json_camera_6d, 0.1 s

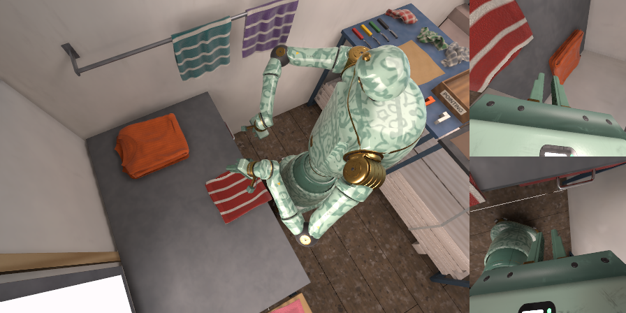R 112 -127 1261, -10 18 98, -46 -88 12, 16. L -18 56 1061, -73 2 69, -61 -47 -63, 16. Base. Camera 1996, 1 -37 -93
{"right": {"position": [0.112, -0.127, 1.261], "rotation": [-0.884, 0.433, -0.175, -0.456, -0.882, 0.117], "gripper": 0.016}, "left": {"position": [-0.018, 0.056, 1.061], "rotation": [-0.313, 0.881, -0.354, -0.611, -0.472, -0.635], "gripper": 0.016}, "base": [0.000, 0.000, 0.000]}

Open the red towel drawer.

{"right": {"position": [0.112, -0.126, 1.260], "rotation": [-0.884, 0.433, -0.175, -0.456, -0.882, 0.117], "gripper": 0.016}, "left": {"position": [-0.018, 0.056, 1.061], "rotation": [-0.313, 0.881, -0.354, -0.611, -0.472, -0.635], "gripper": 0.016}, "base": [-0.005, -0.048, 0.008]}
